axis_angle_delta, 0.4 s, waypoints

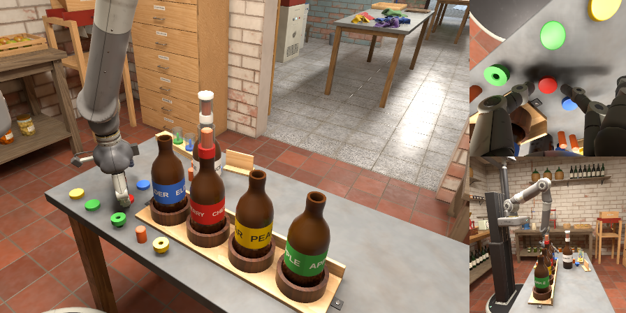R 394 12 25, 8 -1 -100, 54 84 3, 50, tips 0 -38 176, 30 124 157, 0 36 178, -30 125 157. Camera -15 -685 612, 68 51 -52, 61 -79 3

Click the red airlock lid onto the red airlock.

position: 0.1 -0.1 -1.5; rotation: 0.42 -0.89 -0.18 0.1; gripper: 1.9; thumb: 0.0 2.4 -0.6; index: 0.0 -0.6 0.5; middle: 0.0 -3.4 -1.0; ring: 0.0 -0.7 0.6
